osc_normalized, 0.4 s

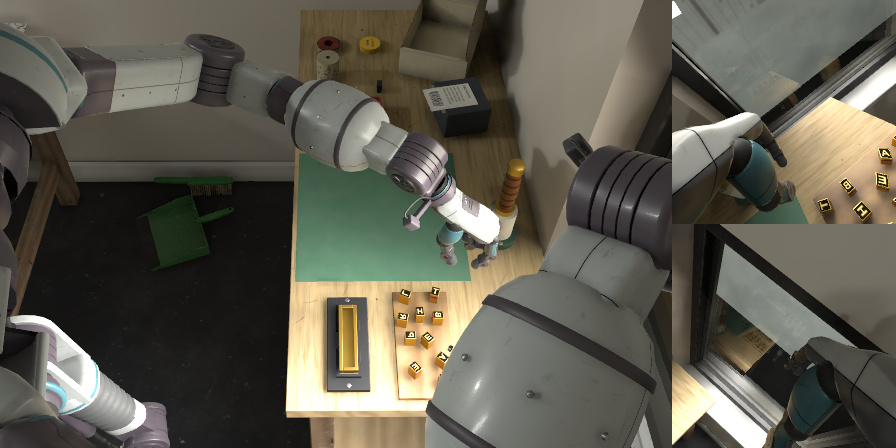R 757 -277 590, 0 0 -100, 100 0 0, 119, tips 21 -14 152, 30 130 154, 6 130 155. L 735 137 118, -1 0 -100, -95 31 1, 13, tips 21 -34 153, 23 -81 154, 8 -54 92. Base. Camera 344 -610 1244, 12 61 -78, 98 -18 1

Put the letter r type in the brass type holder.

[0.000, 0.000, 0.000, 0.000, 0.000, 0.000, -1.00, 0.000, 0.000, 0.000, 0.000, 0.000, 0.000, 0.000, 0.000, 0.000, 0.023, -0.029, -0.062, 0.001, 0.007, -0.015, 0.74, 0.000, 0.000, 0.000, 0.000, 0.000, 0.000, 0.000, 0.000, 0.000, 0.000, 0.000, 0.000]
